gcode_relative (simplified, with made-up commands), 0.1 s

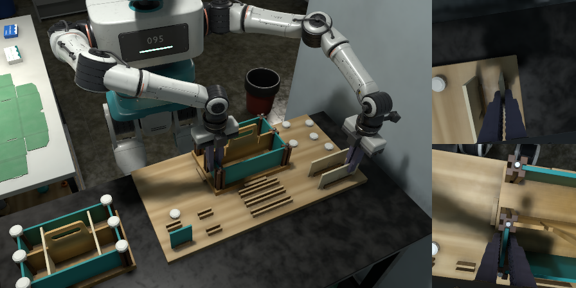R 416 92 100, 0 0 -100, -10 100 0, 15. L 543 507 75, 0 0 -100, 100 10 0, 5. Base. Camera 1124 -184 986, -64 25 -72, 34 94 2

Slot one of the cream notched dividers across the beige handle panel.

T1 G91 G1 X0.0 Y0.0 Z0.0 A0.0 B0.0 C0.0 S22.0
T2 G91 G1 X0.0 Y0.0 Z0.0 A0.0 B0.0 C0.0 S0.0
